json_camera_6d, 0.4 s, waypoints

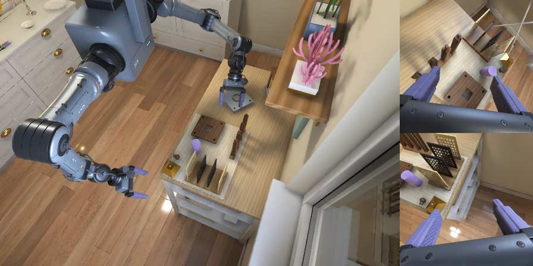R -239 220 1030, 64 34 69, 11 84 -53, 94. L 155 -144 1212, -10 93 36, -97 -1 -24, 94. Base. Camera 2045, -2 -54 -84
{"right": {"position": [-0.239, 0.220, 1.030], "rotation": [0.760, -0.417, -0.498, 0.115, 0.841, -0.529], "gripper": 0.094}, "left": {"position": [0.155, -0.144, 1.212], "rotation": [0.214, 0.369, -0.904, -0.972, -0.014, -0.236], "gripper": 0.094}, "base": [0.000, 0.000, 0.000]}

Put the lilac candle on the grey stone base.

{"right": {"position": [-0.238, 0.220, 1.030], "rotation": [0.761, -0.417, -0.498, 0.115, 0.841, -0.529], "gripper": 0.094}, "left": {"position": [0.155, -0.144, 1.212], "rotation": [0.214, 0.370, -0.904, -0.972, -0.014, -0.236], "gripper": 0.094}, "base": [0.012, -0.090, 0.022]}
